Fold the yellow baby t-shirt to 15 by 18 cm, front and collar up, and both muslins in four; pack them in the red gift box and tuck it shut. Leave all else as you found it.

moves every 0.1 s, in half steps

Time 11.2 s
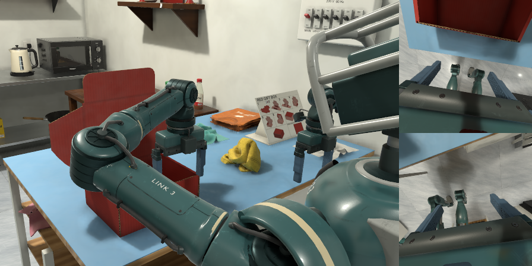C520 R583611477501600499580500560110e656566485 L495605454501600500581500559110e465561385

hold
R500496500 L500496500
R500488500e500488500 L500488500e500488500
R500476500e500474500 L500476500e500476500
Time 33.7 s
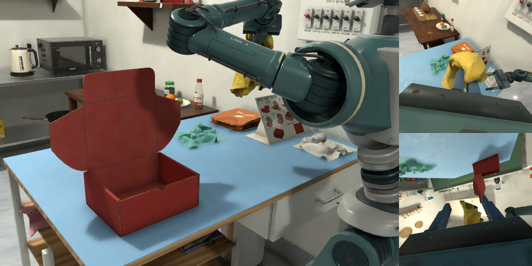C520 R588587579407526476525500403070e705543569 L552531563505553585600500494007e496517465

L498562499494500501500
L498562499494500501500
L500562500493500500500e497520505
L500562500493500500500e498520506
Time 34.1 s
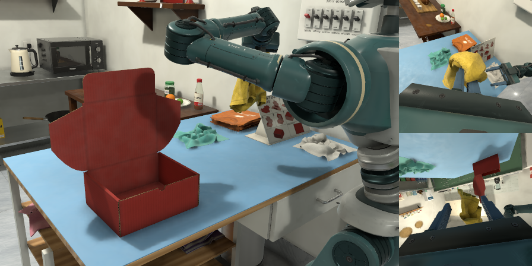C520 R588587579407526476525500403070e705543569 L551544563505556582600500494007e495523466

L500562500493500500500e497524505
Re498494503 L498562499493500500500e497526505
L498560499494500501500e498524506
R500500500 L501562498494500501500
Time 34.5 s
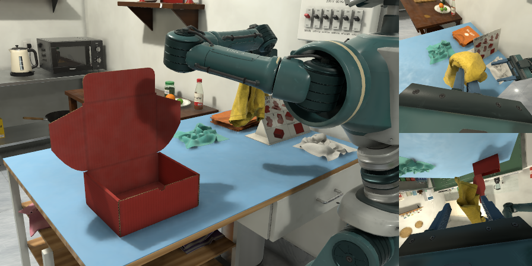C520 R588587579407526476525500403070e704543570 L551557563505561579600500494007e494528467

L501560498493500500500
L500548500
L500534500497500501500
L500518500
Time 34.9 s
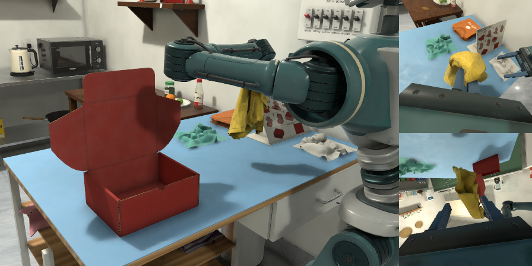C520 R588587579407526476525500403070e704543570 L551569562504564577600500494007e494534468

L500504500
L500500500
hold
hold
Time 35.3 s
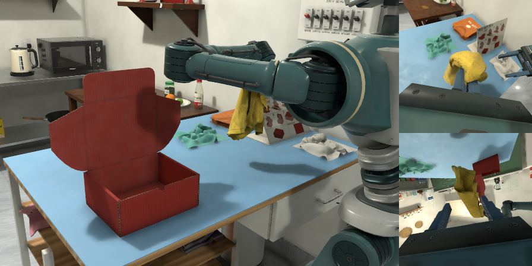C520 R588587579407526476525500403070e704543570 L551571562504564577600500494007e494534469

hold
hold
hold
hold
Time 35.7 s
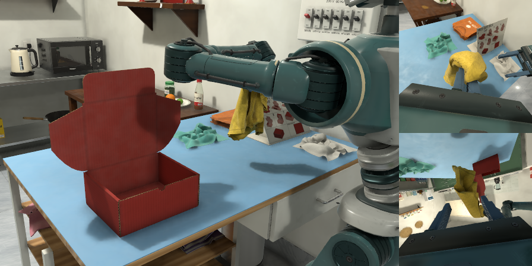C520 R588587579407526476525500403070e704543570 L551571562504564577600500494007e494534469

hold
hold
hold
R498506499499498502490 L500500500500508500500
R494512498499494502500 L500498500498516499500
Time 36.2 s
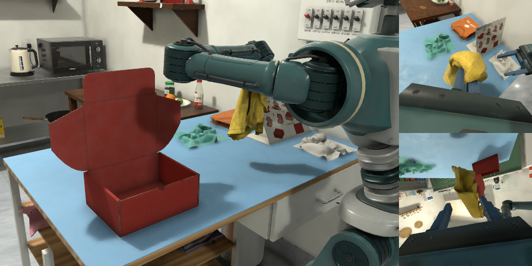C520 R588588579407526475526500403066e704543570 L552570562506564576600501492007e494534468

R491520496499492502500 L499498502498524499500
R489526495498490503500 L499496502500530500500
R489530495499490504500 L500496500500534500500
R487530494499490504500 L500496500500534500500e495490482
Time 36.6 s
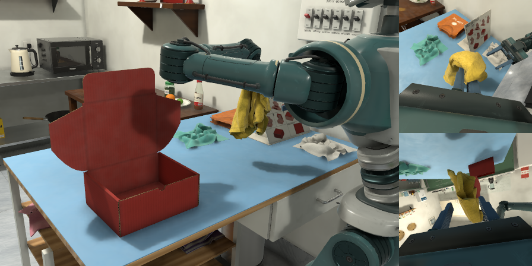C520 R586594578408523468533500406060e699545574 L551570563525565572594500467007e492533463

R487528494498490503500 L500496500500534500500
R489528495498490503500 L500496500500534500500
R489530495499490504500 L501496498500534500500
R488530497499490504500 L499498497500534500500
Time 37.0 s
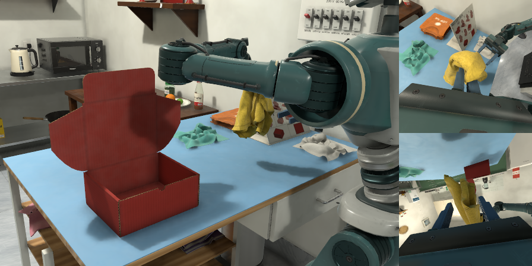C520 R583601576410520460541500409060e693549577 L551569562542565564583500445007e491534461

R488528497499490502500 L499496497500534500500
R489528495499490502500 L501496498500534500500
R492524494499492502500 L501498498500528500500
R495516497499494502500 L500498500500520500500
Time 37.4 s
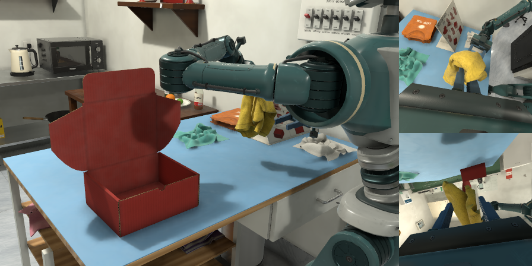C520 R581606576413518454547500412060e686553580 L551568562555564554570500429007e492539463

R498508499 L500498500500510500500
R498502499 L501498498500504500500
R500500500500500500500 L501500498
hold
